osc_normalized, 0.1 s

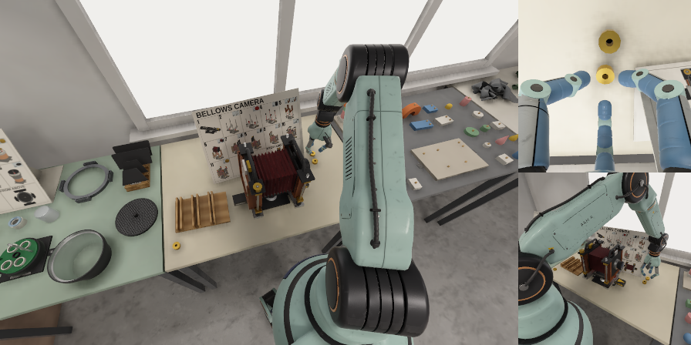R 477 -327 47, 0 0 -100, 71 71 0, 38, tips 0 -27 147, 23 13 147, -23 14 147. Base. Camera 33 177 771, 50 -26 -83, -46 -89 0

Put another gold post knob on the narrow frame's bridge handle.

[0.003, 0.006, -0.013, 0.000, 0.000, 0.000, 0.47, 0.000, 0.000, 0.000, 0.000, 0.000, 0.000, 0.000, 0.000, 0.000, 0.000, 0.000, 0.000]
